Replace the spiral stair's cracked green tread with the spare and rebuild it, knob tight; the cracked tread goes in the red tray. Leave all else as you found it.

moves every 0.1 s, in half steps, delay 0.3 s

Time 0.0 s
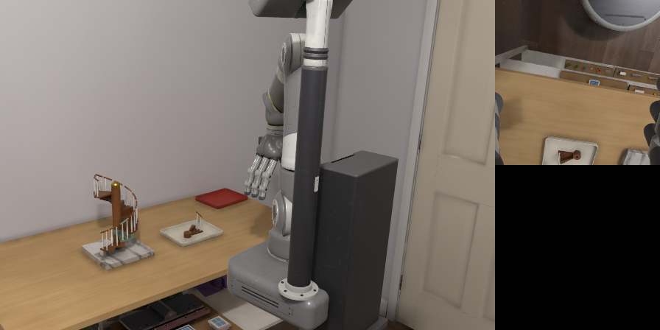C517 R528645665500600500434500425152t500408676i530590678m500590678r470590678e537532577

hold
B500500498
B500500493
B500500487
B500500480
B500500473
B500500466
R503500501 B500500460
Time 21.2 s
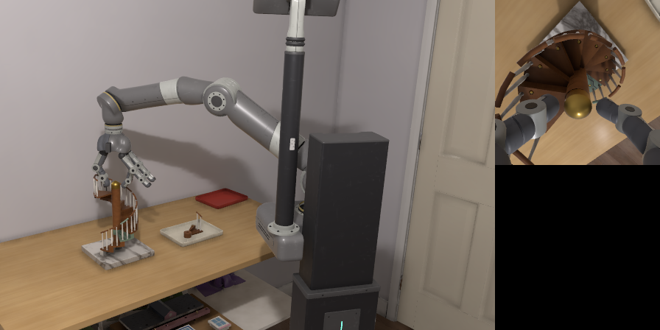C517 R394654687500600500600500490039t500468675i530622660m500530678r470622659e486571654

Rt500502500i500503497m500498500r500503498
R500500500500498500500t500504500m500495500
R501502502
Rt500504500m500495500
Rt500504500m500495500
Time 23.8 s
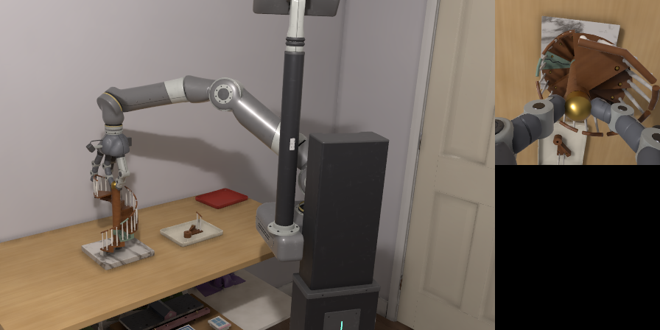C517 R394654687500600500424500565023t500476675i530596675m500522677r470596676e489571665

R498498501500400500500e502512521
R498498501500400500500
R498498501500402500500
R498498501500402500500e501510516
R498498501500402500500
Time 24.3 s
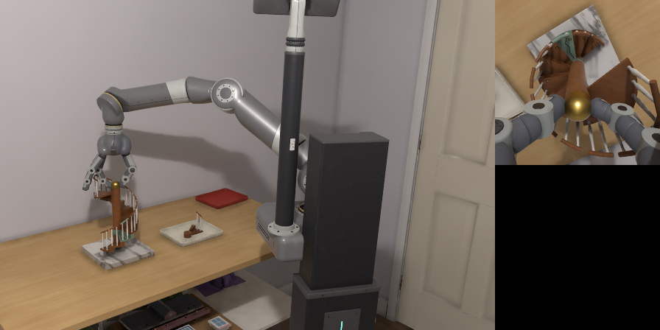C517 R394654687500600500403500476023t500476675i530595676m500522677r470595676e490573669

R498498501500402500500
R498498501500402500500
R498498501500402500500
R497498499500400500500e504516527
R499498498500402500500e505528543
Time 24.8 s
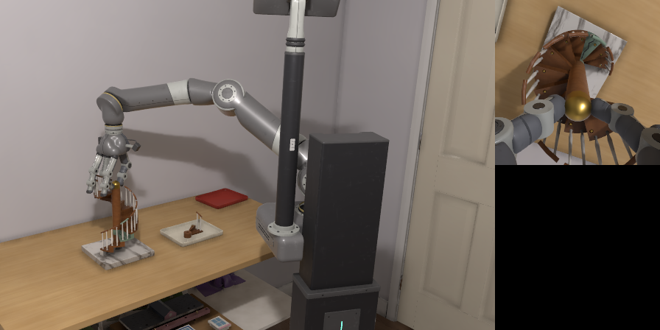C517 R394654687500600500463500407023t500476675i530595676m500522677r470595676e491575673

R499498498500404500500e506532544
R499498498500424500500
R499498498500462500500e501512512
hold
hold
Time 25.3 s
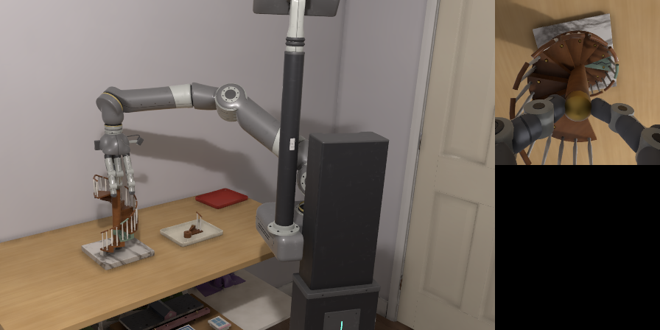C517 R394654687501600500552500414023t500476675i530595676m500522677r470595676e492580682

Rt500518493m500472488
Rt500507498m500489497
Rt500499500m500501500
R499498498t500498500m500501500
Rt500497500m500502500
R502500499500508500500t500496500m500503500
R502500499500544500500t500494500i500513493m500505499r500514493e498482479
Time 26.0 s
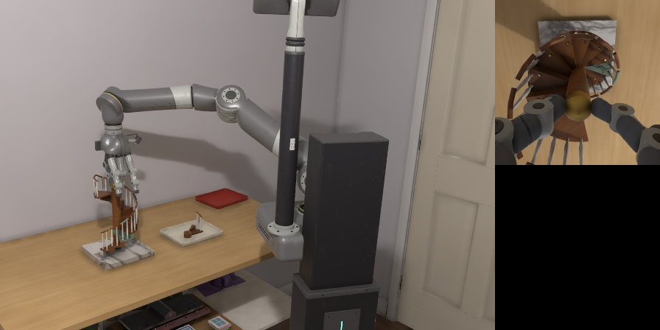C517 R394654687500600500560500420025t500475676i530595676m500524678r470595676e492582683

R500500500500584500500i500520489m500504500r500517491e495468457
R499498498500602500500i500520488r500520487e492466445
R502498499500604500500i500515489r500515490e492468445
R501498502500602500500i500510492r500513490
R501498502501600502500i500507494
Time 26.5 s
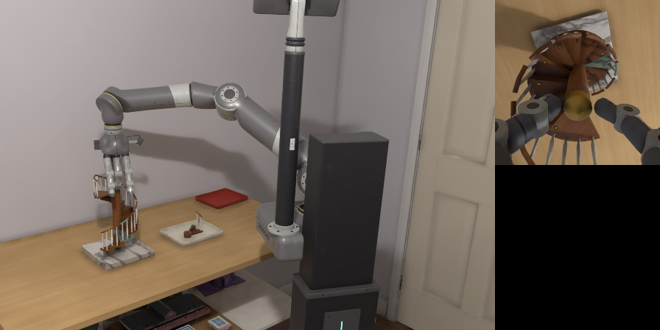C517 R393654687501600500530500405036t500469676i530606670m500529678r470605671e491578678

R501500502500598500500i500505496r500505496
R501500502500598500500
R500500500500598500500
R502498499500598500500
R502498499500598500500
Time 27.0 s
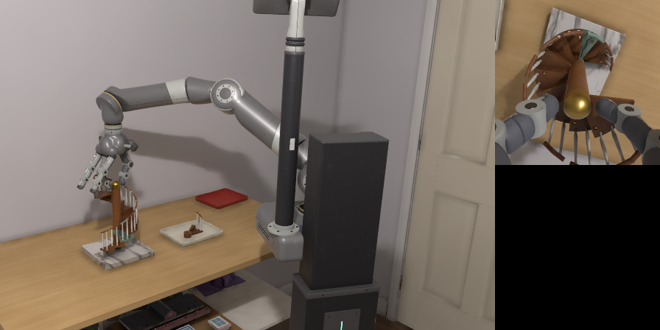C517 R393654687500600500438500422039t500468676i530623658m500530678r470623658e490574670

R502500499500598500500
R500500500500598500500
R500500500500598500500
R500500500501598502500
R502500499501598502500
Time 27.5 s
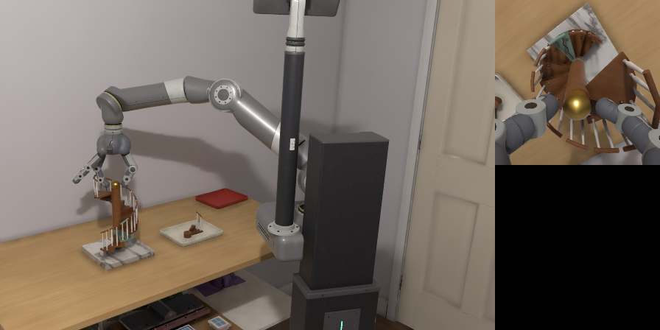C517 R394654687500600500400500505039t500468676i530625657m500530678r470625657e489573666

R502498499500598500500
R500498500500598500500
R500500500500600500500
R500500500500602500500
R500498500501604502500
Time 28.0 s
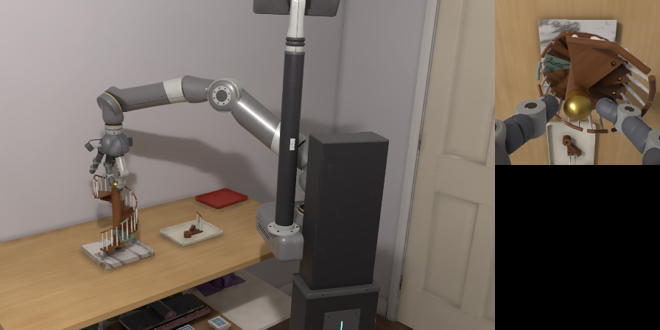C517 R394654687500600500446500584039t500468676i530625657m500530678r470625657e488571661

R500500500501604502500
R503500501500602500500
R500500500500602500500
R500500500500604500500
R500500500500602500500
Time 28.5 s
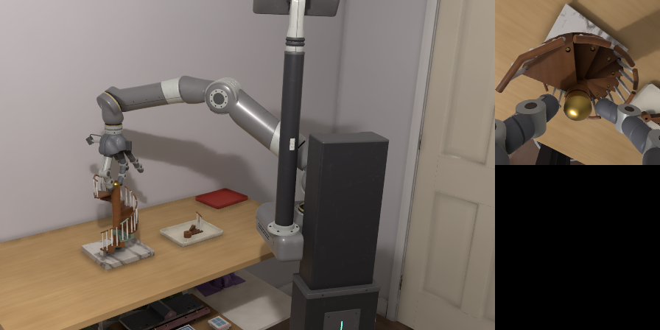C517 R393654687500600500541500591039t500468676i530625657m500530678r470625657e487571656

R500500500500602500500
R500500500500592500500
R502500499500554500500
hold
hold
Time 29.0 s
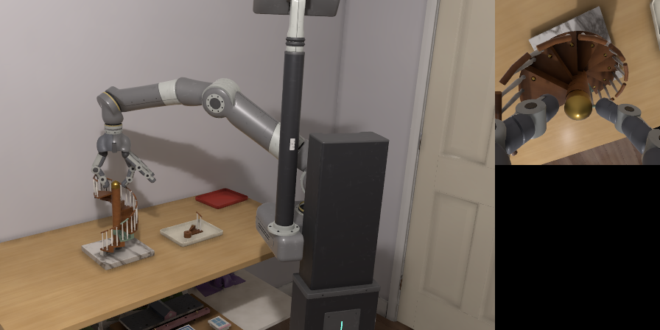C517 R393654687500600500599500515039t500468676i530625657m500530678r470625657e485572651

R500498500500500500500
hold
hold
R501502502t500504500m500495500
hold
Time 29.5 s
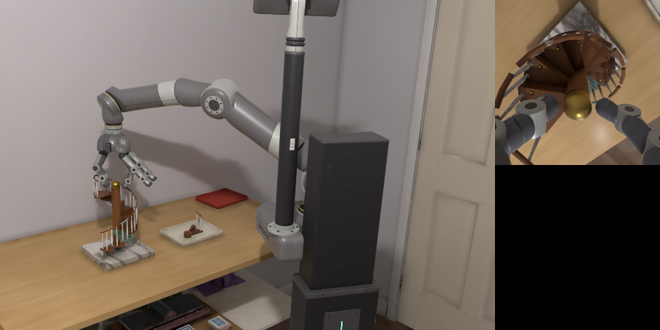C517 R394654687500600500600500491039t500468676i530625657m500530678r470625657e484572650

Rt500504500m500495500
Rt500504500m500495500
Rt500504500m500495500
Rt500504501m500499500
Rt500501500
R500500500502492499500t500507498i500498502m500485495r500498501
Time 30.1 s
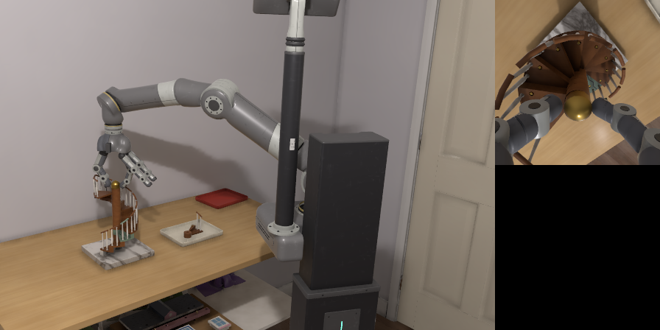C517 R394654687500600500600500491028t500473676i530625657m500524678r470625657e484572650

R500500500502456499500t500516493i500495505m500471488r500495504
R500500500500416500500t500523490i500492507m500463482r500493506
R500498500498400501500i500492507r500492506
R500498500498396501500i500492506m500464482r500492506
R500496500500396500500i500492506m500464483r500492506
R500496500500396500500i500493505r500492505
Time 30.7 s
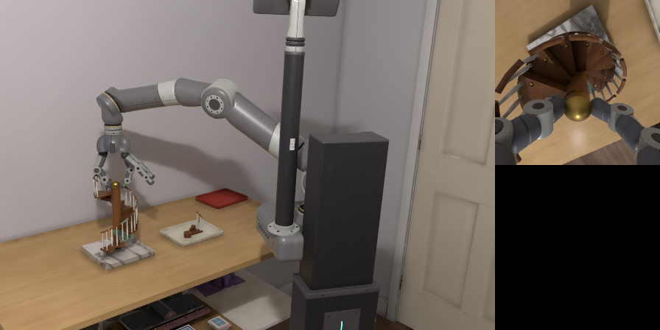C517 R394654687500600501597499524023t500476675i530620661m500522678r470620660e485572651

R501496502500396500500i500493505r500492505
R501496502500398500500r500492505
R501496502500398500500i500498501r500492505
R501496502498396501500r500492505
R501496502498398501500
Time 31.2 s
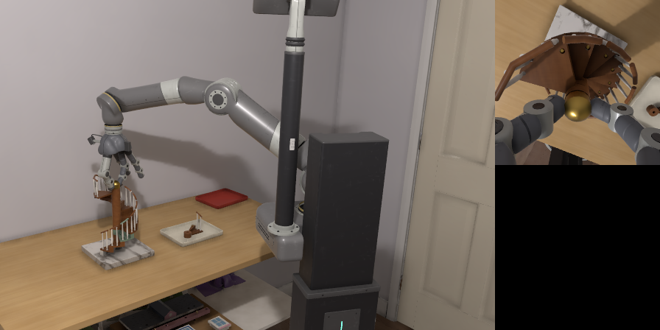C517 R394654687500600500532500595022t500476675i530609670m500522678r470608670e487571657

R501496502500400500500i500498501r500497501
R500496500500402500500i500496502r500499500
R501496502500402500500
R501496502500402500500i500496502r500497501
R501496502500402500500i500496502
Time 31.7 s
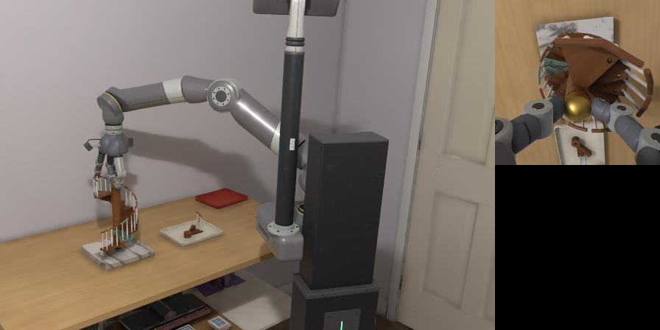C517 R394654687500600500439500579022t500476675i530606671m500521678r470598675e488571662

R501496502500402500500
R501496502500400500500i500496502
R501496502500400500500
R501496502500402500500
R499496503500402500500
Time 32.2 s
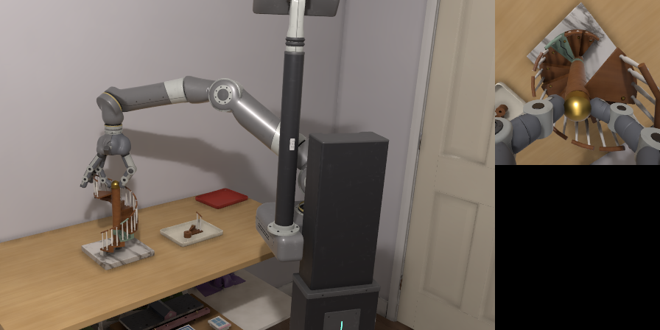C517 R394654687500600500400500497022t500476675i530600674m500521678r470595676e489572666

R499496503500402500500t500522491i500498500
R499496503500402500500
R498496501500402500500i500498501
R500498500500402500500e505514528
R500498500500400500500e508524548
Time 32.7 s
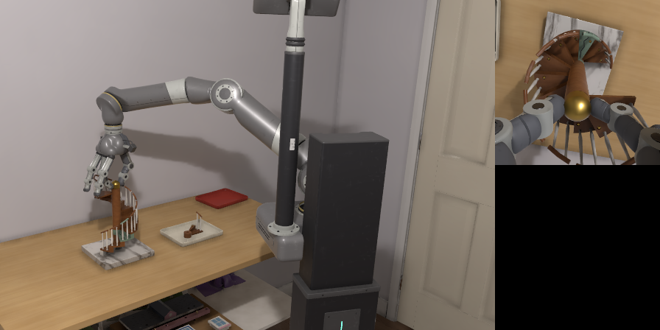C517 R394654687501600500445500417022t500476675i530597676m500522678r470595676e490573669

R500498500500398500500e509532552
R498496501500404500500e505536547
R498496501500442500500
R498496501500482500500
R500496500500498500500
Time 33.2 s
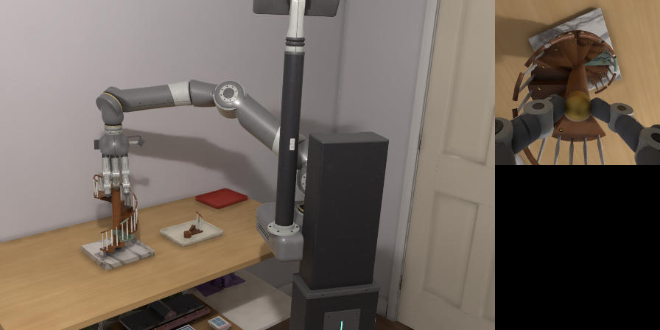C517 R394654687501600500537500407022t500476675i530595676m500522678r470595676e492578679

hold
Rt500517494m500472488
Rt500506498m500490497
Rt500499500m500501500
Rt500498500m500502500
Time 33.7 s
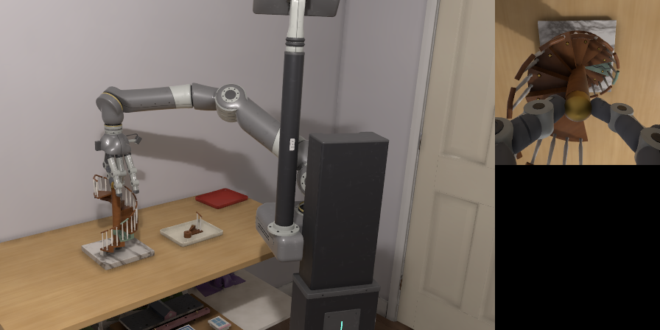C517 R394654687501600500560500420023t500476675i530595677m500522678r470595676e492581682

Rt500497500m500502500
Rt500496500m500502500
R502500499500508500500t500494500i500514492m500505499r500514492
R502502499500544500500i500517491r500517491e498486482
R502502499500584500500i500517490r500517490e495472460
R501500497500602500500i500515489m500501500r500515490e491468448
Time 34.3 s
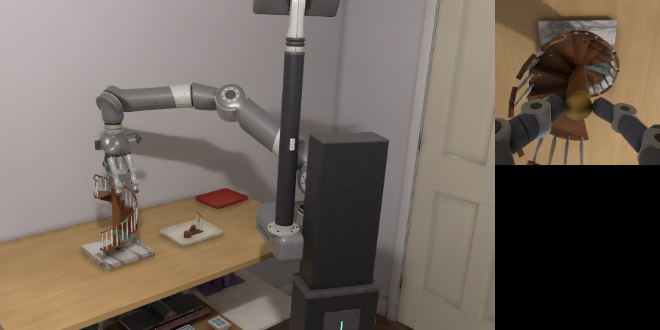C517 R394654687500600500560500420030t500473675i530595677m500526679r470595676e492581682

R500498500500604500500i500511492r500513490e489472445
R499498503500602500500i500510492r500510492
R500498500500598500500i500506495
R501500502500598500500
R500498500501598502500
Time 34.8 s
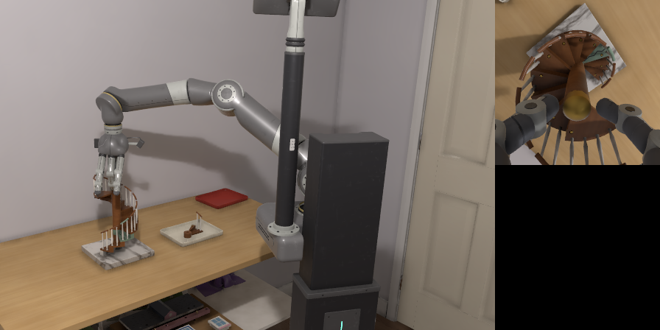C517 R394654687501600500490500400039t500468675i530618662m500530678r470619662e490575671

R500498500501598502500i500502498r500501499
R502500499500598500500
R502500499500598500500
R500500500500598500500
R502500499498598501500
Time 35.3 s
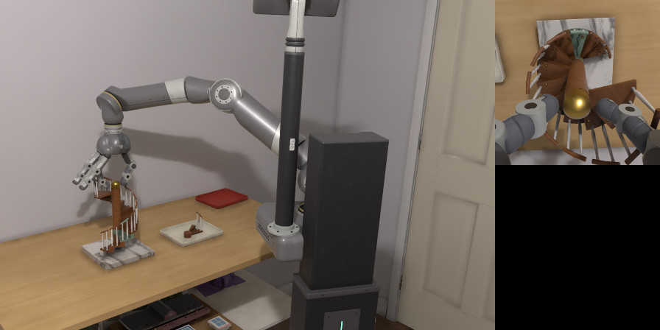C517 R393654687500600500413500450039t500468675i530623659m500530678r470624657e489573667

R503500501500598500500
R501498502500598500500
R500498500500598500500
R502500499500598500500
R502500499500600500500
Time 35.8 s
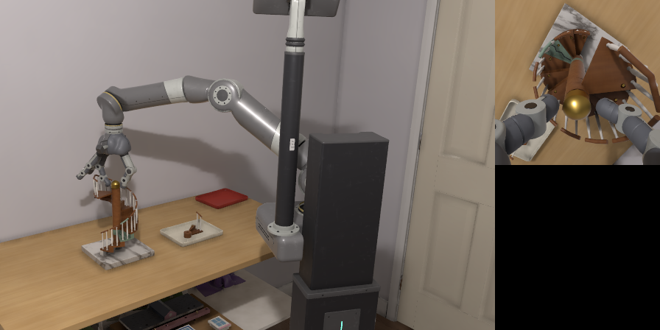C517 R394654687500600500409500542039t500468675i530623659m500530678r470624657e489572663

R500500500500602500500
R500498500501602502500
R500500500501604502500
R500498500500604500500
R500500500500602500500
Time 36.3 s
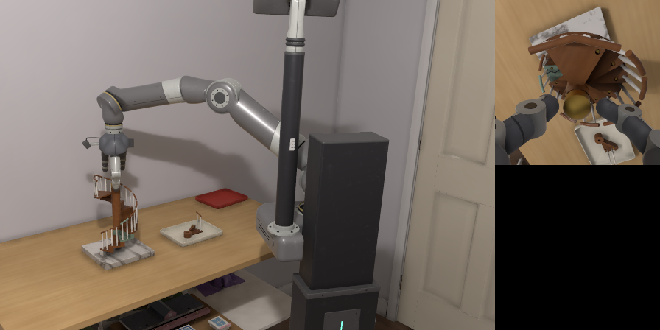C517 R394654687500600500482500598039t500468675i530623659m500530678r470624657e487571658

R500500500500602500500
R502500499500602500500
R500498500500602500500
R500500500500604500500
R500500500500594500500
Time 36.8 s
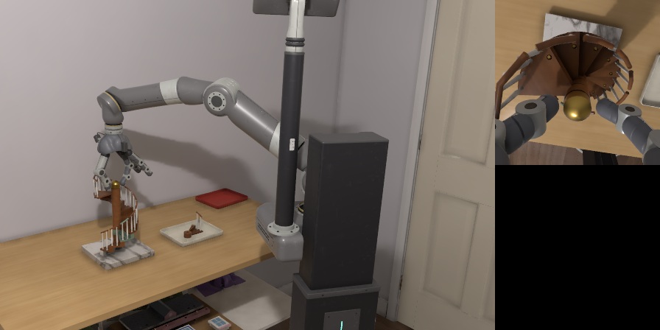C517 R394654687500600500573500568039t500468675i530623659m500530678r470624657e486571653

R501500502502554499500
R500500500502516499500
hold
hold
R502498499498498501500t500504500i500502498m500495500
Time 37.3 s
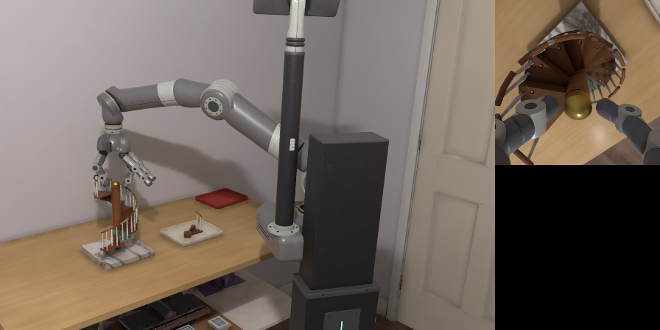C517 R393654687500600500600500492039t500468675i530623659m500530678r470624657e484573648

hold
Rm500495500
Rt500504500m500495500
Rm500495500
Rt500504501m500499500
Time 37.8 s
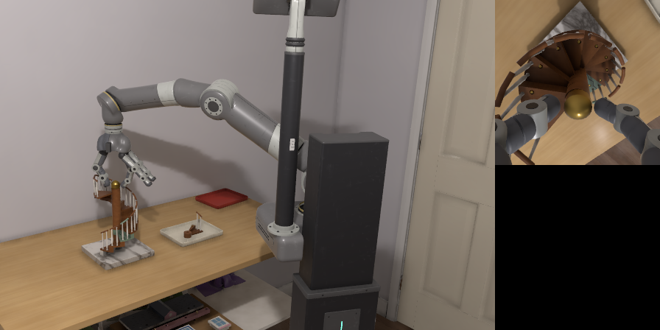C517 R394654687500600500600500491033t500470675i530622659m500527678r470624657e484573649

Rt500504501m500501500
R500500500500494500500t500503499m500493498
R501500502500456500500t500511496i500499500m500478492r500495505
R503500501500416500500t500519492i500496503m500466485r500493506
R501500502500400500500t500521491i500493506m500464483r500493506
R500498500500396500500t500523490i500494504m500464483r500492506
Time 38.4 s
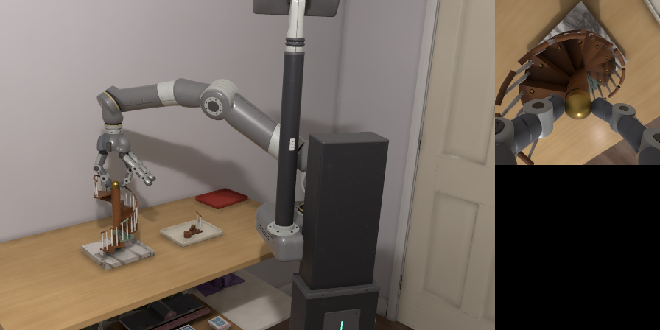C517 R394654687500600500600500498025t500475676i530622660m500524678r470624657e484573649

R500498500500396500500i500495503r500492506
R500498500498396501500i500496503r500492506
R500498500500398500500i500492505r500492505
R500498500500398500500i500493504r500492505
R500498500500396500500i500497502r500493504
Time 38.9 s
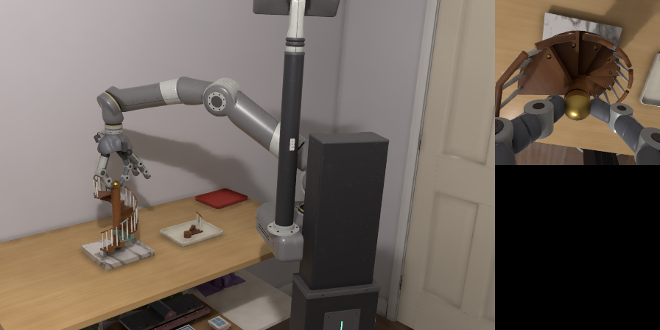C517 R394654687500600500558500581022t500476675i530610668m500521678r470613666e486571653

R500498500500396500500i500497501r500493504
R500498500500398500500
R500498500500396500500r500495502
R500498500499396498500i500495502
R500498500499398498500i500494503r500497501
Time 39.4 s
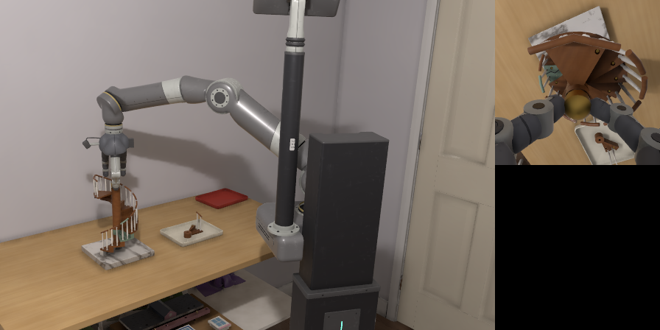C517 R394654687500600500464500593022t500476675i530603673m500521678r470602673e487571658

R500498500500398500500r500496502
R500498500500400500500
R500498500500402500500
R500498500500402500500
R502498499500400500500
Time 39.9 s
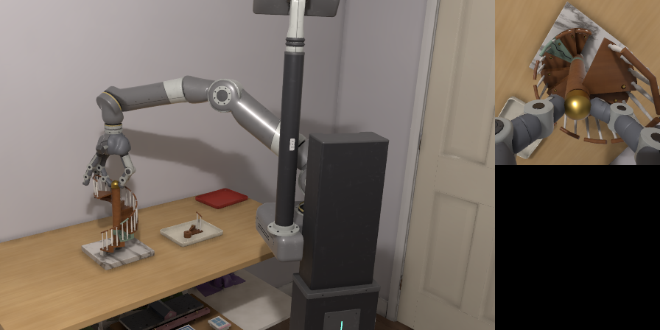C517 R394654687500600501402500521022t500476675i530596676m500521678r470596676e489572663

R502498499500400500500
R500498500499402498500
R500498500499402498500
R500498500500402500500
R503498501500402500500
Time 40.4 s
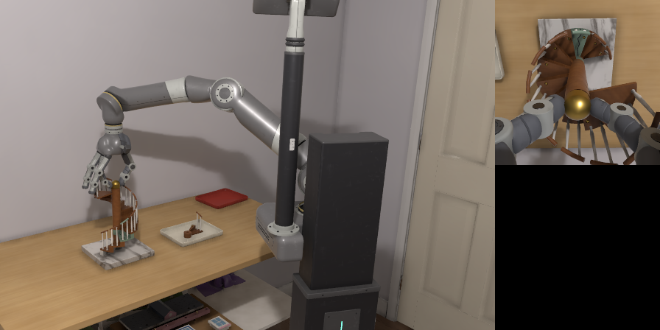C517 R394654687500600501426500432022t500476675i530595676m500521678r470594677e490572667

R502496499500402500500
R500496500500400500500e509512530
R501492502500398500500e509522549
R501490502500410500500e508526548
R500492500500450500500e505516525
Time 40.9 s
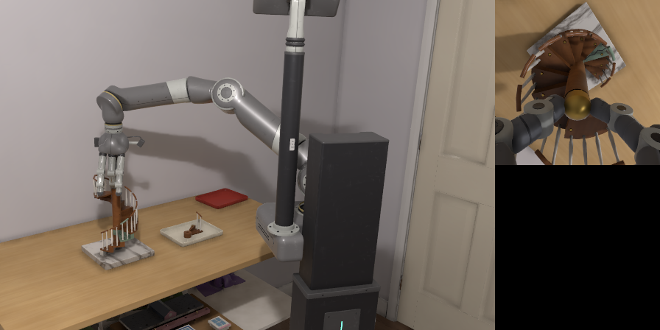C517 R394653687500600500512500401022t500476675i530595676m500521678r470594677e491573671

hold
hold
hold
R500478500
R503456501
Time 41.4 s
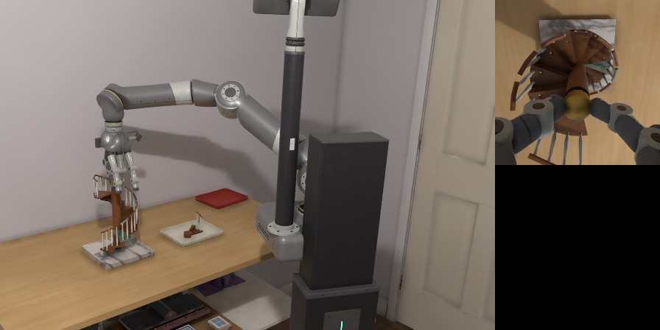C517 R394652687500600500560500420022t500476675i530595676m500521678r470594677e492578679

R518444505
R538454513500498500500
R558498518
R571544522500496500500
R576574526500494500500
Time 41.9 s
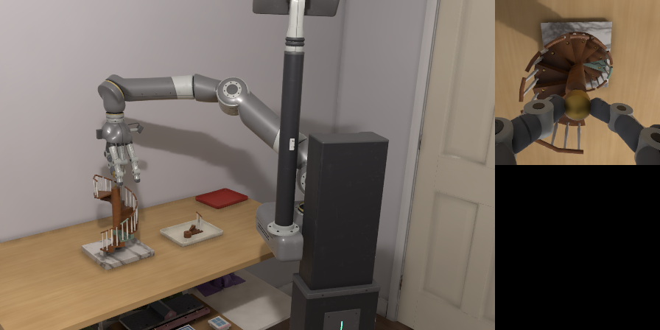C517 R396643688500600500560500420022t500476675i530595676m500521678r470594677e494575678

R576588526500492500500
R572598521497490499500e549502547
R567604520497488499500e539512546
R559610520500488500500e526518543
R553612517500488500500
